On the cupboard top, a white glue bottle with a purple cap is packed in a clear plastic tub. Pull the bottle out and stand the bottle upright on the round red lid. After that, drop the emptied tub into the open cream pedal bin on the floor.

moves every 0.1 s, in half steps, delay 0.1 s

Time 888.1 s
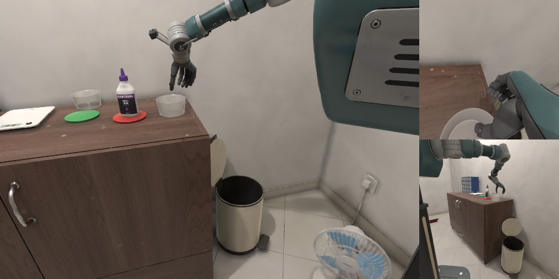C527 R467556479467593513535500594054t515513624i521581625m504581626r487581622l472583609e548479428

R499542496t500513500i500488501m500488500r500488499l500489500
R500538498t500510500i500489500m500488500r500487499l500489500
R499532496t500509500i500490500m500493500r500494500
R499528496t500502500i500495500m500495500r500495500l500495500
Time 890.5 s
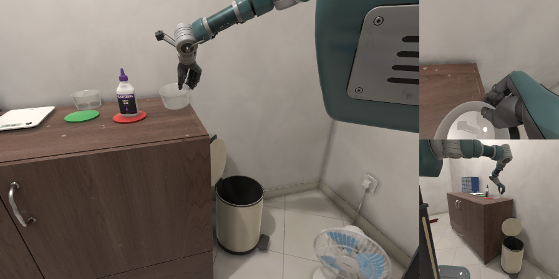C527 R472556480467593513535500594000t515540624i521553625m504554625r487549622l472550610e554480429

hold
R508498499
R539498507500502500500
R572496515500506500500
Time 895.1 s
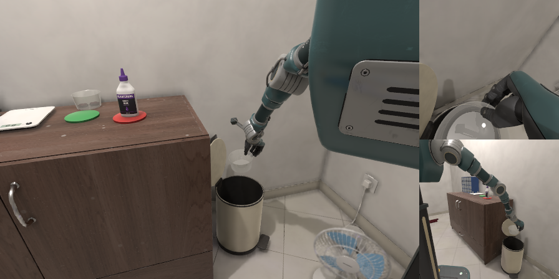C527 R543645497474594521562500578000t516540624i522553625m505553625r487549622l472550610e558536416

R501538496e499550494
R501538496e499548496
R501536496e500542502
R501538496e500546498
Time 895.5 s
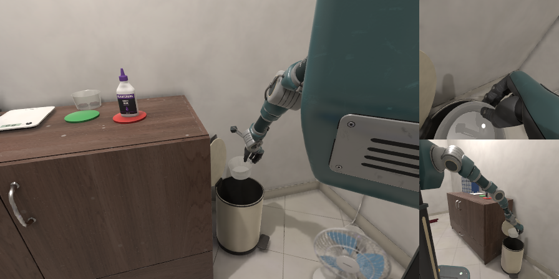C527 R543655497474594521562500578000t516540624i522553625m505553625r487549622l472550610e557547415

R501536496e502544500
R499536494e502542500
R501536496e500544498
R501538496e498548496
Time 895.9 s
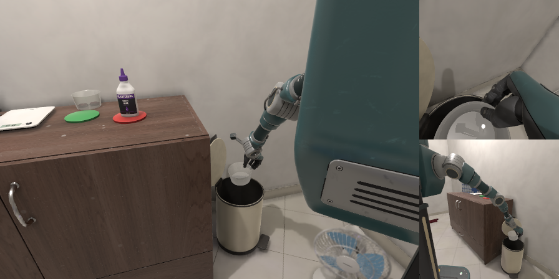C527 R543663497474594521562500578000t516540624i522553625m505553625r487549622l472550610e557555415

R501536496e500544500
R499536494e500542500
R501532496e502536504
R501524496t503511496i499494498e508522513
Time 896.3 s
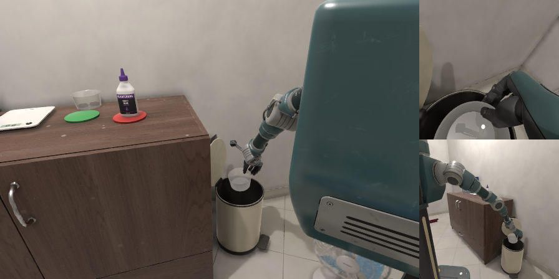C527 R543672497474594521562500578000t516540624i522553625m505553625r487549622l472550610e557564415

Re507508511
hold
hold
R501498494
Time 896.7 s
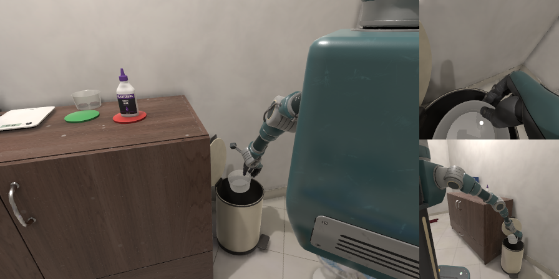C527 R543674498474594521562500578000t516540624i521553626m505553625r487549622l472550610e558566417

hold
Rt502508497m500498499
R499500496t501503499i500497499m500499500
R499504496t500499500i500501500m500501500
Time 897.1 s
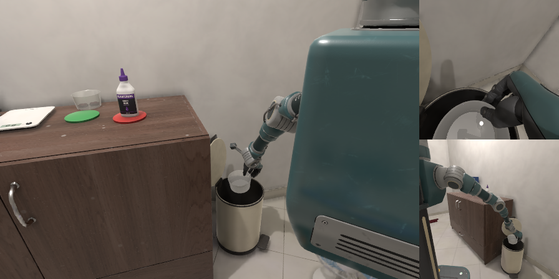C527 R543674497474594521563500578000t516540624i521553626m505553625r487549622l472550610e558566417

R501508494i500502500r500501500l500501500
R501508494t500499500i500502500m500502500r500503500l500503500
R501504496t500499500i500503500m500503500r500504500l500504500
R499502496t500496500i500505500m500505500r500506500l500505500
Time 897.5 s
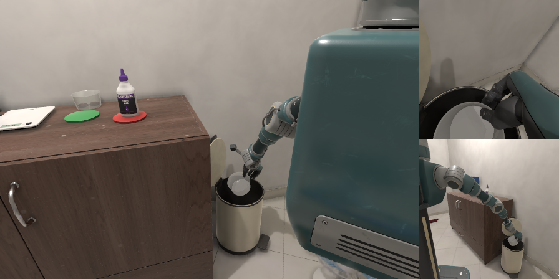C527 R543676497474594521562500578003t516538624i521555626m505555625r487550622l472552609e557569415

R501500496t500489500i500510500m500510500r500515500l500514500
Rt500485500i500513500m500512500r500518501l500518500
R503478496t499483500i500515500m500512500r500519500l500518500
R501452494t499483500i500517500m500513500r500518500l499516500e537428550
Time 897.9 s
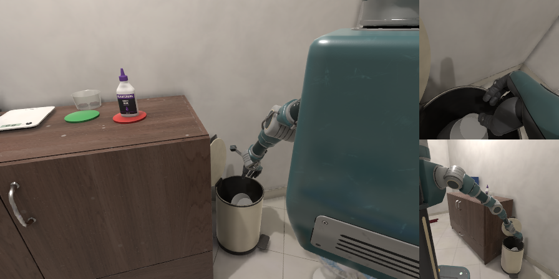C527 R543677497474594521562500578027t516525625i521568626m505567625r487568622l472569610e556572413

R505422489500502500500m500513500l501514499
R501408480t500494500l501508499
R506404465
R508410453l500501500
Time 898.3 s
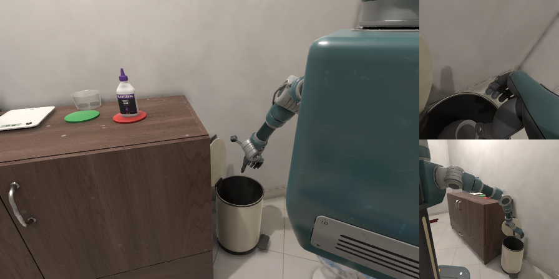C527 R543661495474594522563499578055t515512625i521582626m504581625r487582622l473584609e567553424

R509422444
R507436443
R507452449
R507462457
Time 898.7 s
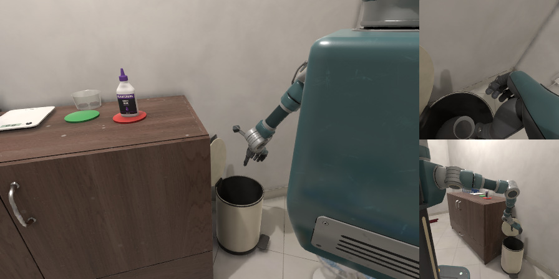C527 R545646484474594522563500578056t515511625i521582626m504582625r487582622l472585609e582537426

R504476471
R502488486
hold
hold
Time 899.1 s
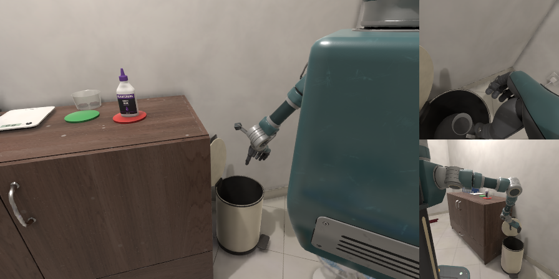C527 R545642480474594521563500578056t515511625i521582626m504582625r487582622l472585609e588533425

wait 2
R500500500
R500502500
R500502500
hold
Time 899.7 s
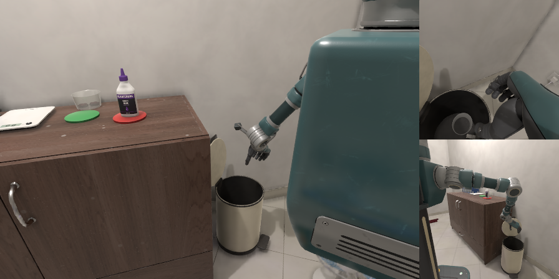C527 R545642480474594521563500578056t515511625i521582626m504582625r487582622l472585609e588534425

hold
hold
hold
hold
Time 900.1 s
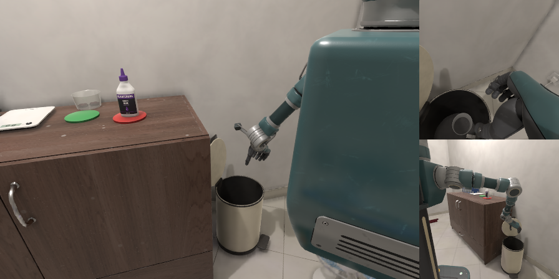C527 R545643480474594521563500578056t515511625i521582626m504582625r487582622l472585609e588534425

hold
hold
hold
hold
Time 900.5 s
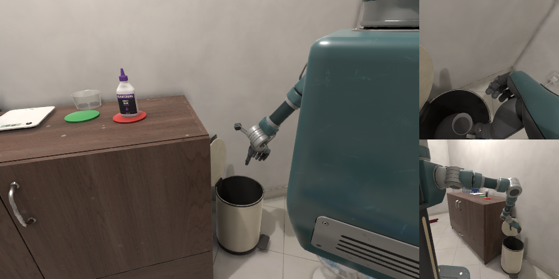C527 R545643480474594521563500578056t515511625i521582626m504582625r487582622l472585609e588534425

done
